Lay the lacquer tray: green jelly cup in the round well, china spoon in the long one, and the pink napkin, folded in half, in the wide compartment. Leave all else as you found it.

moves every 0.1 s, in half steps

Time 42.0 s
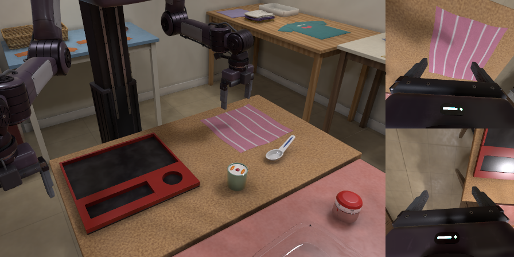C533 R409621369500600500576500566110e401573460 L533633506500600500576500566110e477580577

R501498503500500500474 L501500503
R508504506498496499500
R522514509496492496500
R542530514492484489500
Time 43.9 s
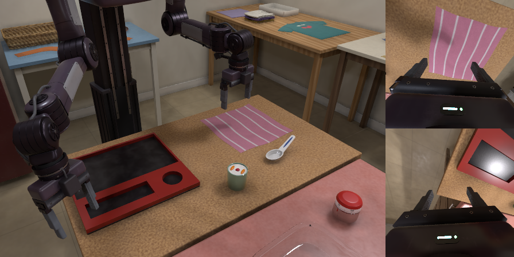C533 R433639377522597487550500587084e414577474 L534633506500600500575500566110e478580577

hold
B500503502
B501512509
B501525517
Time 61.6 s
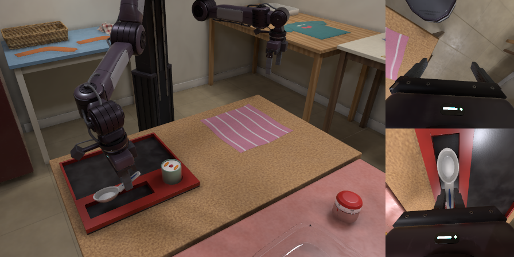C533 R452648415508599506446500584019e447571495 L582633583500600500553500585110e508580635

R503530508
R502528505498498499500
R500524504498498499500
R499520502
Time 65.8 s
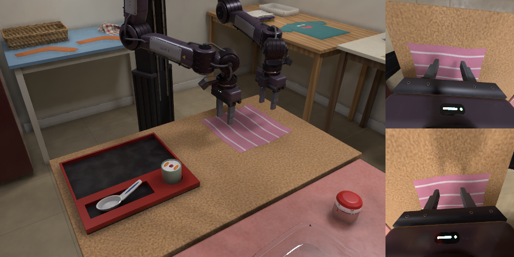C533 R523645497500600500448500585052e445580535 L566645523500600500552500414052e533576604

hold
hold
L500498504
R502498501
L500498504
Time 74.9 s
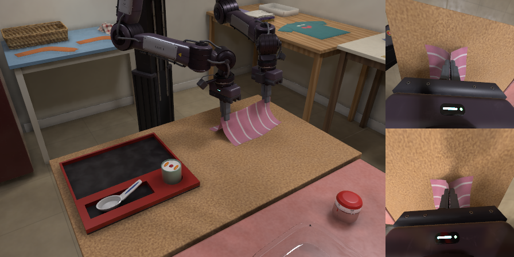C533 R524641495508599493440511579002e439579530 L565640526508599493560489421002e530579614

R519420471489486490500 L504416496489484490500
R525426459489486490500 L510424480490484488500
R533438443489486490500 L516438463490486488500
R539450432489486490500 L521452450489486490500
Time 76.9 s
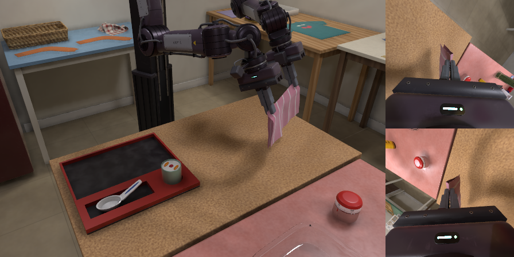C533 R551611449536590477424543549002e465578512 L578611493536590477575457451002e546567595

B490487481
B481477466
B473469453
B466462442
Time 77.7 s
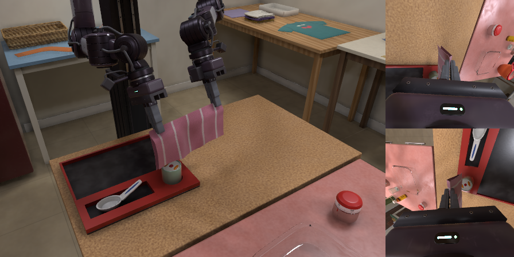C533 R468611424528590467442543569002e405578511 L507611457528590467557457430002e508567566

B468465444
B474471454
L507500504 B482479467
B491489483
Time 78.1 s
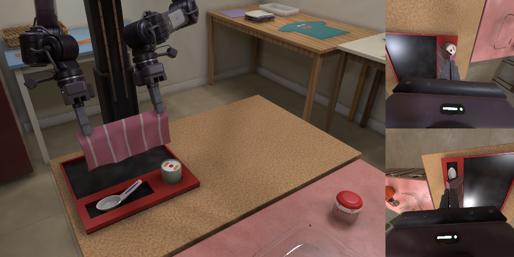C533 R427611422523590463453543577002e378578516 L470611450523590463546456423002e488567556

hold
hold
hold
hold
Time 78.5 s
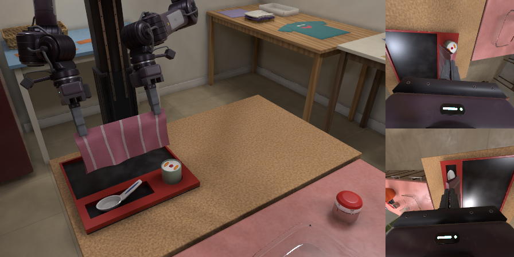C533 R427611422522590463453543577002e376578517 L471612449522590463546457423002e486567556

hold
hold
hold
hold
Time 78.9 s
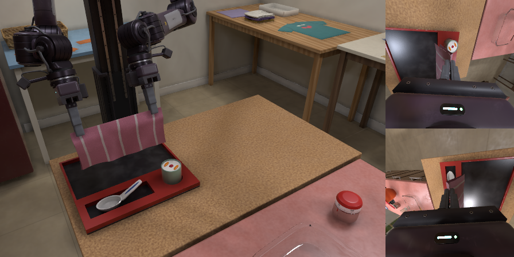C533 R425611422522590463454543577002e376578517 L469611449523590463546456423002e486567555

hold
L503498504
R498498504 L498498504
hold
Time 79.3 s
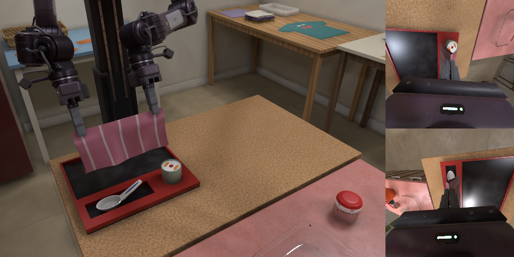C533 R426611422522590463453543577002e376578517 L470611449522590463546457423002e486567555

hold
hold
hold
hold
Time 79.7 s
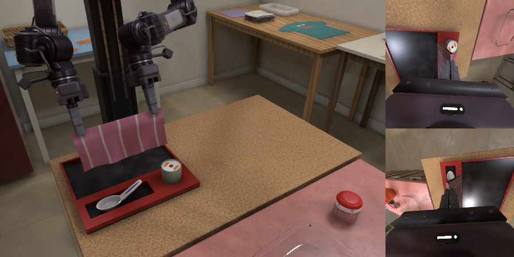C533 R425611422522590463453543577002e376578517 L469611449522590463546457423002e486567555

R501514503 L503516504
R499534502 L501534503
R499550502 L501550503
R499558502 L501560503
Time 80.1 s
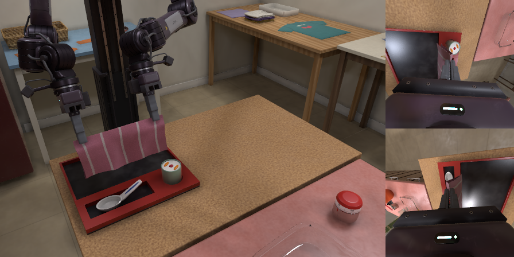C533 R426618422522590463453543577002e370578516 L469618449523590463546457423002e486567555

R500564504 L503564504
R499562506498500499500 L501560507
R491554518496500498500 L492556521496498498500
R481548533493500496500 L483550534493498496500
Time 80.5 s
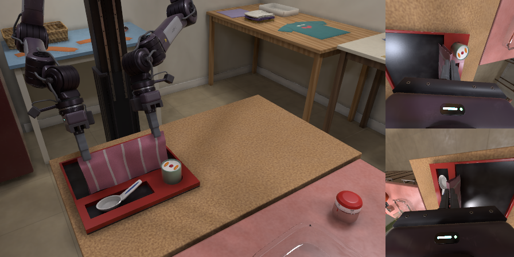C533 R425632423523590463453544577002e362576516 L469632450523590462546456423002e486567556

R477542542491500495500e458500539 L479544541493500496500
R475540546491500495500 L476540544493500496500
R476538544491500495500 L475540546494500495500
R476538539493500496500 L478538543491500495500
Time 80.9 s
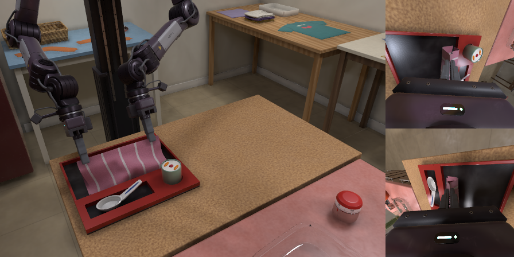C533 R419642433526587457455550574002e352576526 L463642459526587458545450426002e488570561

R477534536494500495500 L480534539493502496500
R480530535493500496500 L482530536495500497500
R480526535493500496500 L483526534494500495500
R480524535493500496500 L482526536494500495500
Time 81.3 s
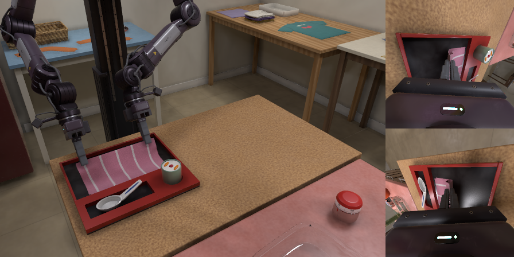C533 R415649440529584453456555571002e345574532 L459649467529583453543445429002e489572564

R480524535493502496500 L482526536495500497500
R480524535495500497500 L483526534495500497500
R482524531495500497500 L485522530496500496500
R486518524495500497500e495498522 L486518527496500496500
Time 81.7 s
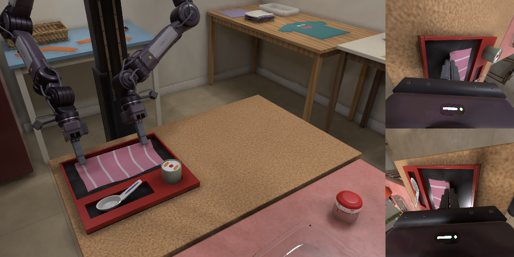C533 R411654446531581450458559569002e341572538 L455655473530581450542441431002e488572565

R492510516 L494510517
L498502508
hold
R500498500
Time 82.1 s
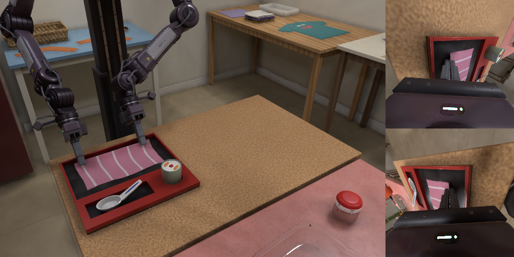C533 R409656449532580449458560568002e341572540 L453657476531580449541440432002e488573566

hold
R499498502498500499520 L501498503500500500520
hold
hold
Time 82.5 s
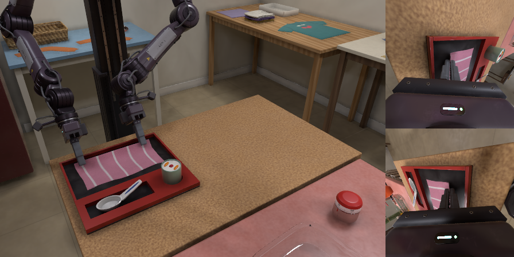C533 R409657449532580449458561568002e341572540 L453657475531580449541440431002e488573566

hold
hold
hold
R499500506 L496500507
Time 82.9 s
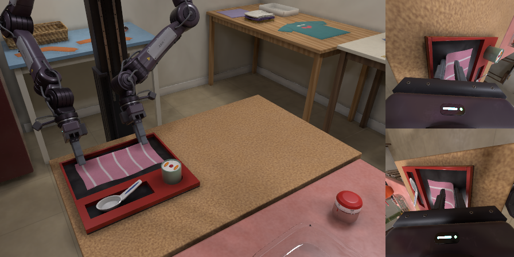C533 R409656448532579448459561568022e341572540 L454656475532580448541440432021e488573566

R493494514 L493494514500500500500
R487486521 L486486522
R486474524 L483476525
R484468528 L482470527
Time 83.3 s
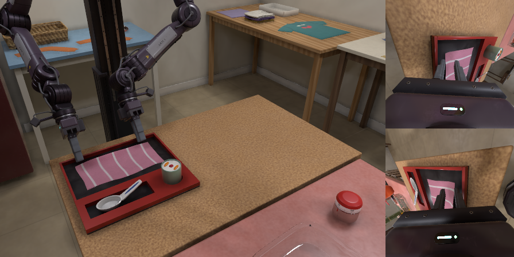C533 R407654451532579448458561568022e337569543 L452654478532580449541440432022e490573567

R483462529504502502500 L482462527503500504500
R483452529507502504540 L483452529506500505540
R484444532508500506540 L481442533509500505540
R484442532508500506540 L484440532509500505540
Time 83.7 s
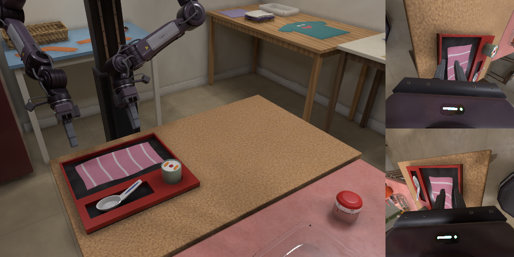C533 R403643458529583452457556571022e331564547 L447643485529583452543444429022e494573570

R486452527507500504540 L486452527507500504540
R491466518505500503540 L490468520505500503540
R495484509504500502540 L495484509502500501540
R498496504502500501540 L499494502500500500540
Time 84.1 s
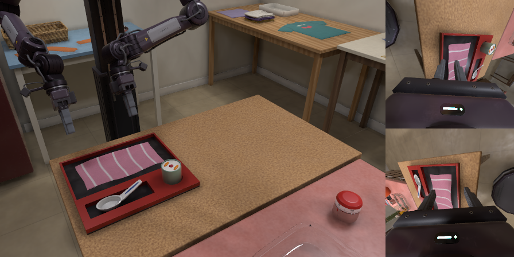C533 R400636462527585455456552573078e327561549 L445636489527585455544448427028e497572571

R501498503500500500532 L499498502500500500540
L501500503500500500540
R501498503 L500500504500500500540
L501498503500500500540
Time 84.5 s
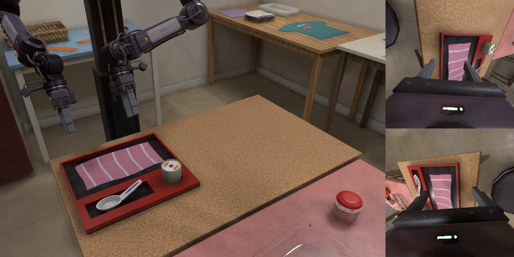C533 R400636462527585455456552573110e327561549 L445636489527585455544448427079e496572571

L501498503500500500531
hold
hold
hold
hold
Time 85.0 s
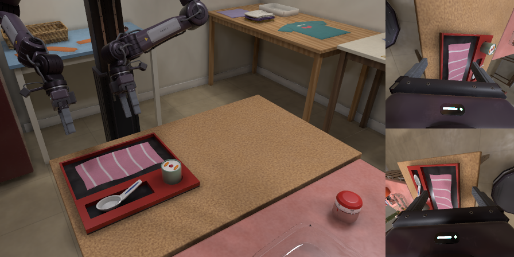C533 R400636462527585455456552573110e327561549 L445636489527585456544448427110e496572571

hold
R500498504
hold
hold
hold
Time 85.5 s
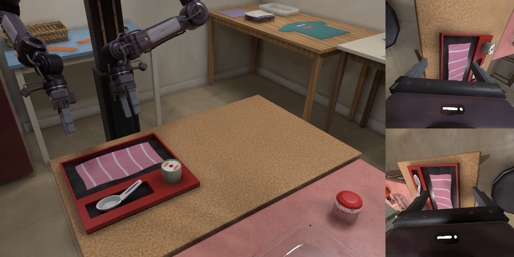C533 R400635462527585455456552573110e327561549 L445636489527585456544448427110e496572571

hold
hold
hold
hold
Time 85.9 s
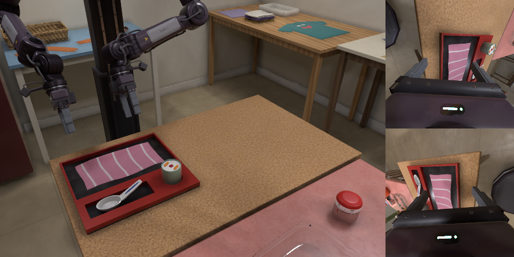C533 R400636462527585455456552573110e327561549 L445636489527585456544448427110e496572571

done
